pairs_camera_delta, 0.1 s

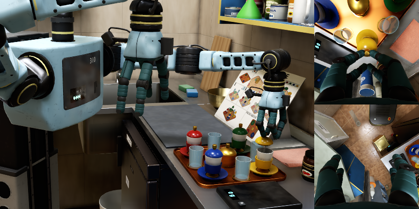R -25 -10 754, -3 96 27, 37 -24 90, 112, tips 19 -66 131, 19 66 131, -19 66 131, -19 -66 131. L 344 87 1171, 0 97 22, 68 -17 71, 8, tips 19 13 130, 19 -11 130, -19 -4 130, -19 7 130. Base. Camera 526, 3 -96 -27

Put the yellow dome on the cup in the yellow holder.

R: position x=+0 y=+0 z=+1 thumb thumb_x=+0 thumb_y=+0 thumb_z=+0 index index_x=+0 index_y=+0 index_z=+0 middle middle_x=+0 middle_y=+0 middle_z=+0 ring ring_x=+0 ring_y=+0 ring_z=+0 | L: position x=+5 y=+13 z=-1 rotation rx=-0.2 ry=+0.3 rz=-1.0 grip=-8 thumb thumb_x=+0 thumb_y=-7 thumb_z=-2 index index_x=+0 index_y=+11 index_z=-5 middle middle_x=+0 middle_y=+12 middle_z=-6 ring ring_x=+0 ring_y=-11 ring_z=-5 | base forward=+0 left=+0 turn_left=+0.0
